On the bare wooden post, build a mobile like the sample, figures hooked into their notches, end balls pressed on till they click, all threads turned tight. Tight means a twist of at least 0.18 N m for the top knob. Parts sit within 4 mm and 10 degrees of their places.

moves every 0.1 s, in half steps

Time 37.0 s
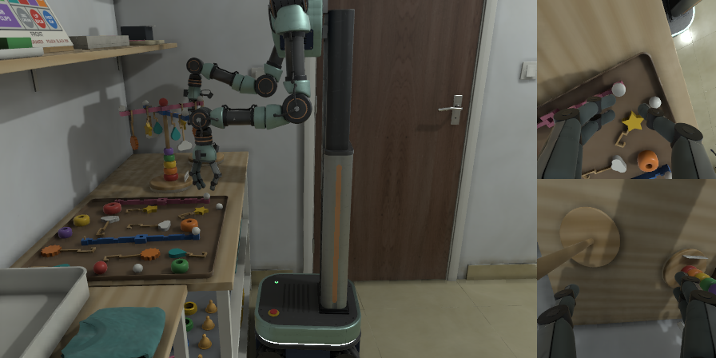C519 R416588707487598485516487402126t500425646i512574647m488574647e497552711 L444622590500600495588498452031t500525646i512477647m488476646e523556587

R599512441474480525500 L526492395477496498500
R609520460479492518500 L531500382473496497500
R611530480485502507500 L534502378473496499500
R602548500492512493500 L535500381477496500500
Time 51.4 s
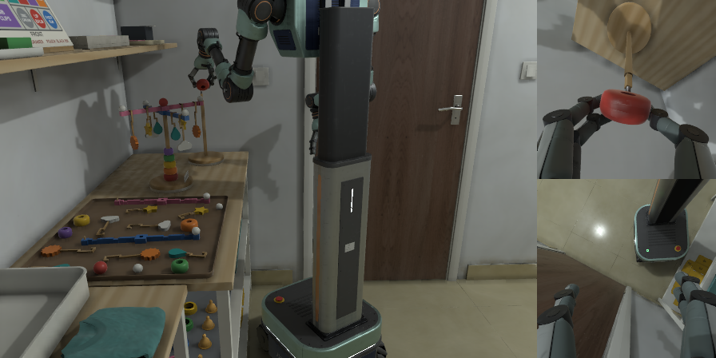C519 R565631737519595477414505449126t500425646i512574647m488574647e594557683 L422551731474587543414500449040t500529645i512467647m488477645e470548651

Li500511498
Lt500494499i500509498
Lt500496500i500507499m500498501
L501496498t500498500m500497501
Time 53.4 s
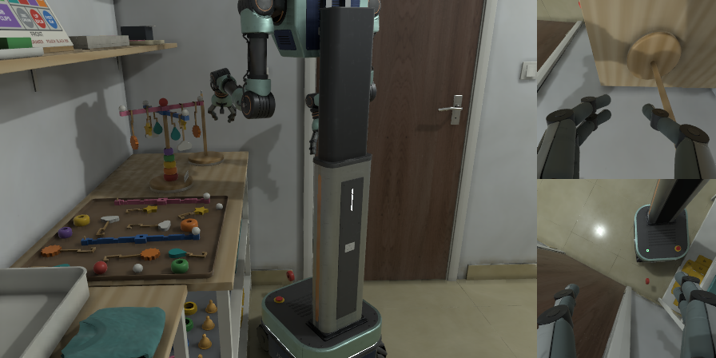C519 R565631737519595477414505449126t500425646i512574647m488574647e593557684 L447587714492580560400494495042t500530645i512471646m488471647e490557611

hold
L503498497
hold
hold
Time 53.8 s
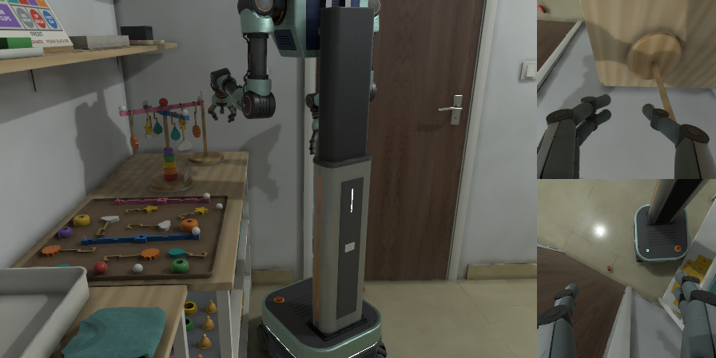C519 R565631737519595477414505449126t500425646i512574647m488574647e593557684 L447587714492580560400494495042t500530645i512471646m488471647e490557611

hold
hold
hold
hold
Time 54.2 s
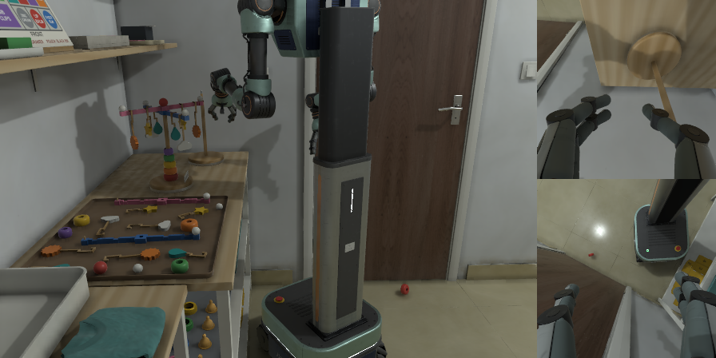C519 R565631737519595477414505449126t500425646i512574647m488574647e593557684 L447587714492580560400494495042t500530645i512471646m488471647e490557611

hold
hold
hold
hold
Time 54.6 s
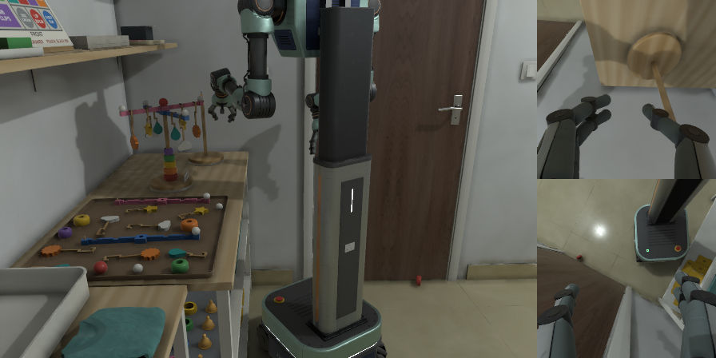C519 R565631737519595477414505449126t500425646i512574647m488574647e593557684 L447587714492580560400494495042t500530645i512471646m488471647e490557611

hold
hold
hold
hold
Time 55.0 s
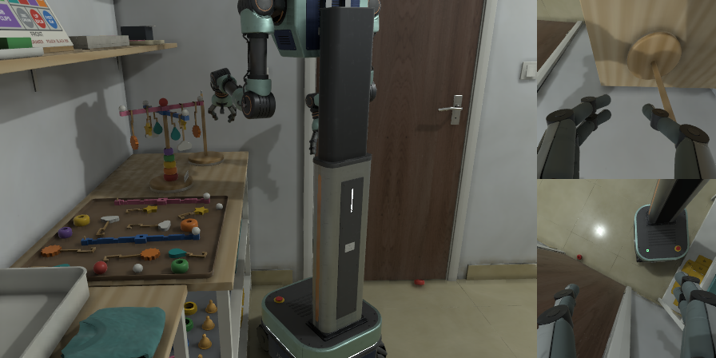C519 R565631737519595477414505449126t500425646i512574647m488574647e593557684 L447587714492580560400494495042t500530645i512471646m488471647e490557611

hold
hold
hold
hold
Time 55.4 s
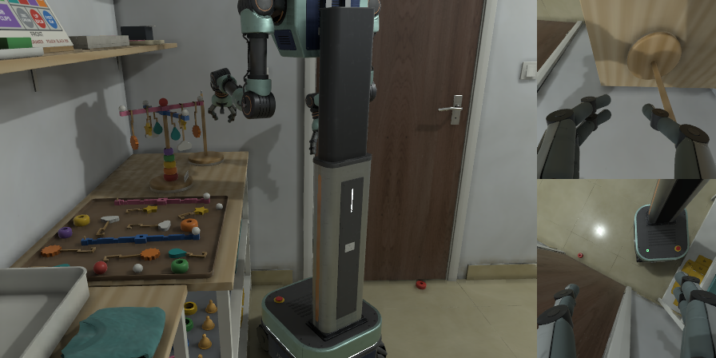C519 R565631737519595477414505449126t500425646i512574647m488574647e593557684 L447587714492580560400494495042t500530645i512471646m488471647e490557611

hold
hold
hold
hold
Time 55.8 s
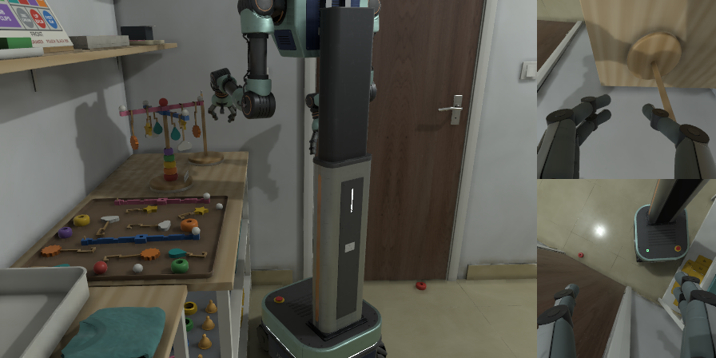C519 R565631737519595477414505449126t500425646i512574647m488574647e593557684 L447587714492580560400494495042t500530645i512471646m488471647e490557611

R511506498503504499500 L504508489498500499500
R525514494504512495500 L508520477494500500500
R544524490508520490500 L515538457486500497500
R556530490510524489500 L524552438479500495500
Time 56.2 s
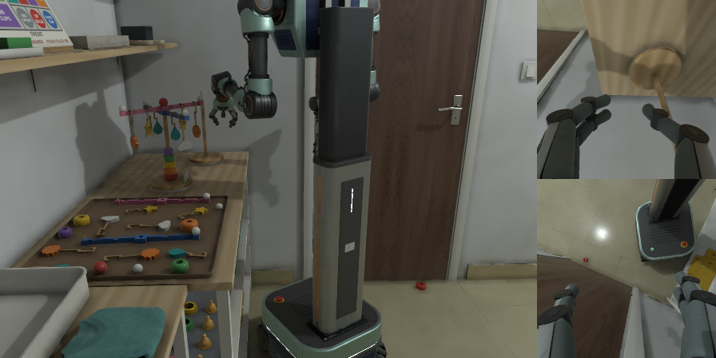C519 R571635736522595479410511458126t500425646i512574647m488574647e597557683 L449593708494584554400495496042t500530645i512471646m488471647e491556608

R549526492510520491500 L529562423474500495500
R534516493506514494500 L534564416472500495500
R516506497503508497500 L531560418475500493500
L528550427477500494500
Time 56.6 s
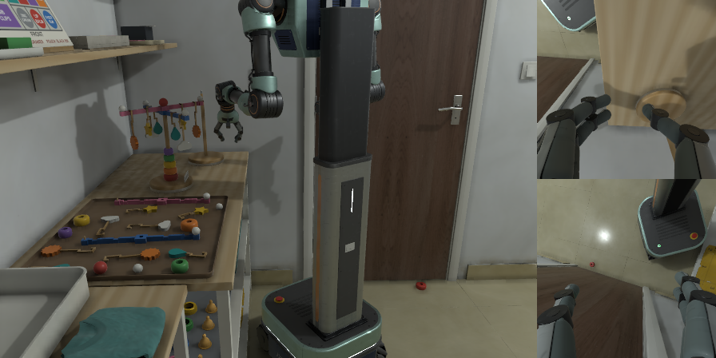C519 R578638735524595480407516467126t500425646i512574647m488574647e602557681 L456606690498593537400499496042t500530645i512471646m488471647e496554600

L520534443482500496500
L513520464490500499500
R501500498 L506508483
L504502495498500499500
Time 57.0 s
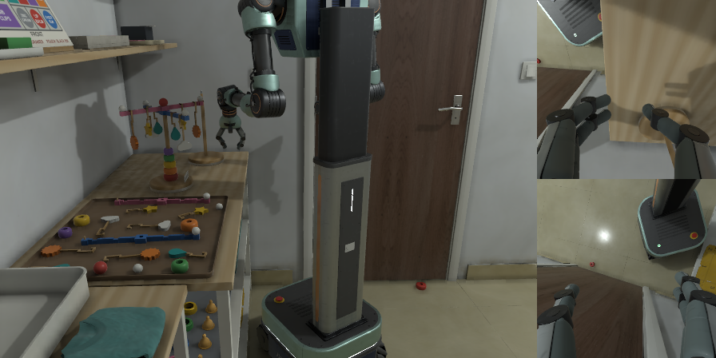C519 R577638735524595480407516467126t500425646i512574647m488574647e601557682 L458611684499595531400500496042t500530645i512471646m488471647e498553596

hold
R501498498
hold
L501498498
hold
R499498497
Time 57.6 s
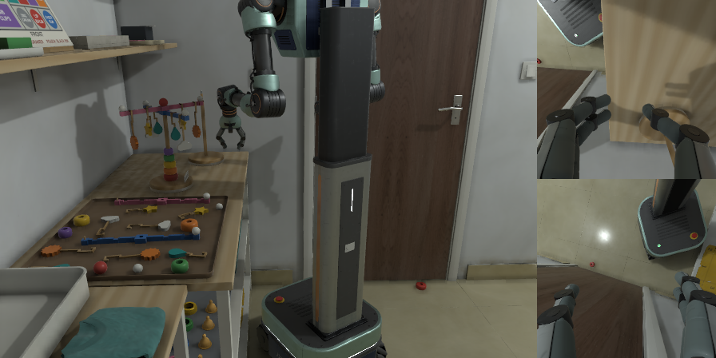C519 R577638735524595480407516467126t500425646i512574647m488574647e601557681 L458611684499595531400500496042t500530645i512471646m488471647e498553597

hold
hold
hold
B498497503
B494487511
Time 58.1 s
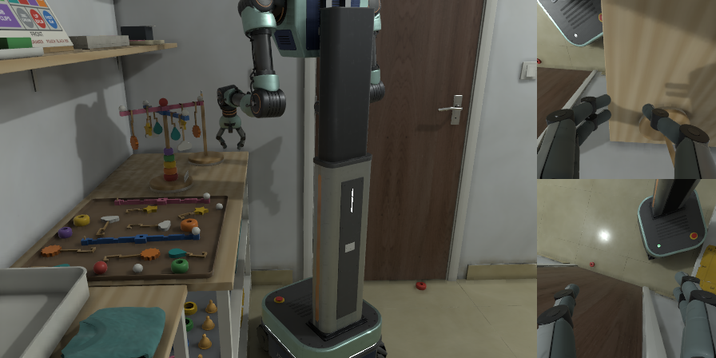C519 R577638735524595480407516467126t500425646i512574647m488574647e602557681 L458611683499595531400500496042t500530645i512471646m488471647e499553597

B487474523
B481461535
B477451543
B475446547
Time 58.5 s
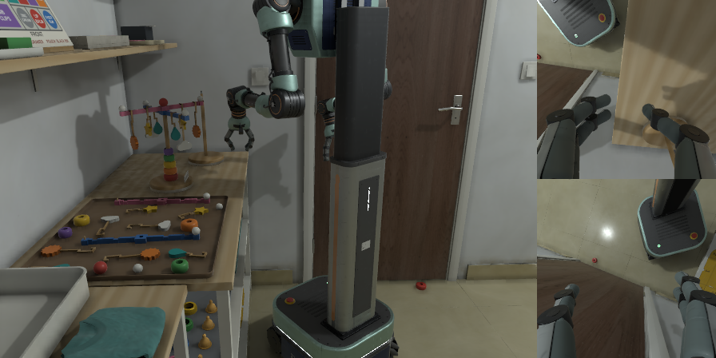C519 R584638738526595483411517458126t500425646i512574647m488574647e614557688 L470611676497595531401501487042t500530645i512471646m488471647e519553594

B475445548
B477449547
B480456540
B485468530
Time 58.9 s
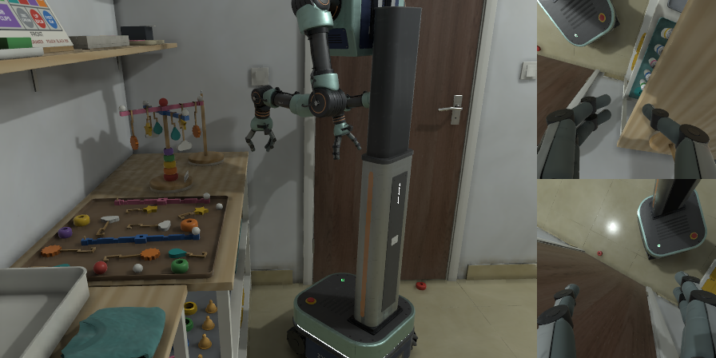C519 R595638746527595486417516447126t500425646i512574647m488574647e630557699 L491610669492595530404500474042t500530645i512471646m488471647e549553593

B491482517
hold
hold
hold
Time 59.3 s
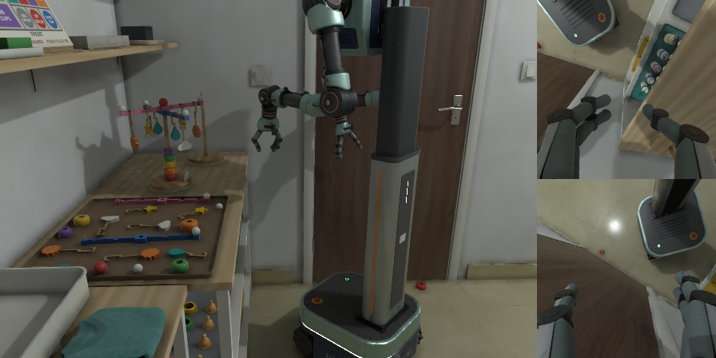C519 R596638747528595487419516444126t500425646i512574647m488574647e633557702 L494610667491595529404500471042t500530645i512471646m488471647e555553593

hold
hold
hold
hold
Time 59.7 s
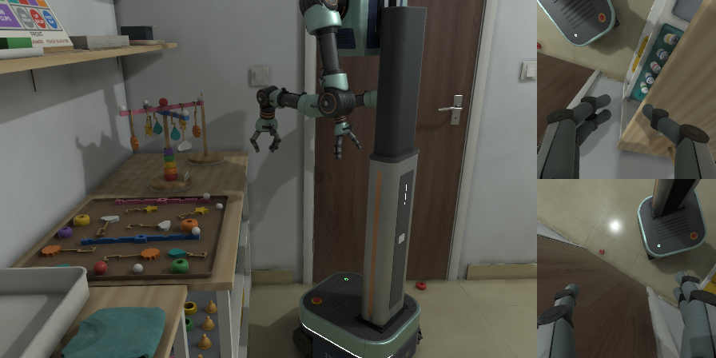C519 R596638747528595487419516444126t500425646i512574647m488574647e633557702 L494610667491595529404500471042t500530645i512471646m488471647e555553594

hold
hold
hold
R501502498 L501502498
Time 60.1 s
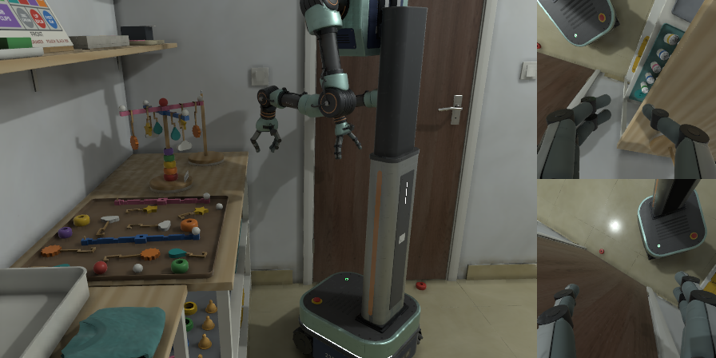C519 R596638747528595487419516444126t500425646i512574647m488574647e633557702 L494611667491595529404500471042t500530645i512471646m488471647e555553594

R503508499e500508500 L503506499e500508500
R503514499e500518500 L503514499e500518500
R503520499e500524500 L503520499e500526500
R501526498e500530500 L501526498e500530500
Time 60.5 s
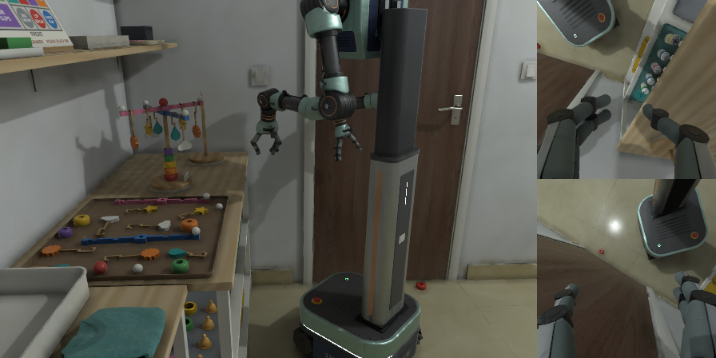C519 R596641747528595487419516444126t500425646i512574647m488574647e633560702 L494614667491595529404500471042t500530645i512471646m488471647e555556594

R500534500e500536500 L501534498e500536500
R500540500e500542500 L501540498e500542500
R501546498e500544500 L501548498e500544500
R501550498e497542501 L502550501e499542502
